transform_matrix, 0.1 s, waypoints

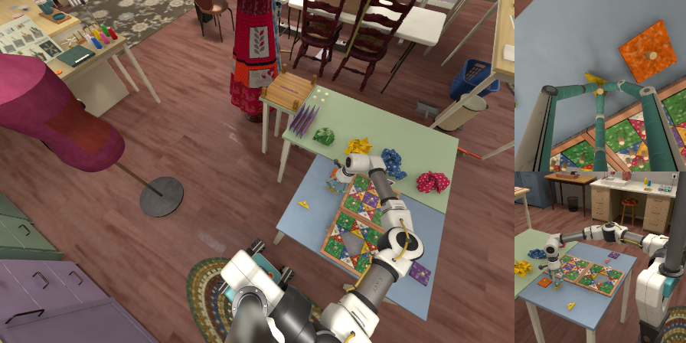R 679 1 29, 0 0 -100, 60 -80 0, 9, tips 0 -11 199, 9 5 199, -9 5 199. Base. Camera 88 39 1039, 33 32 -89, 68 -73 -1
matrix: 0.803 0.596 0.004 0.679 0.596 -0.803 0.000 0.001 0.003 0.002 -1.000 0.029; gripper: 0.009; thumb: 0.000 -0.011 0.199; index: 0.009 0.005 0.199; middle: -0.009 0.005 0.199
base: 0.000 0.000 0.000

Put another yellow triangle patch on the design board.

matrix: 0.802 0.598 0.004 0.672 0.598 -0.802 0.000 -0.005 0.003 0.003 -1.000 0.059; gripper: 0.000; thumb: 0.000 -0.007 0.198; index: 0.003 0.002 0.197; middle: -0.004 0.002 0.197
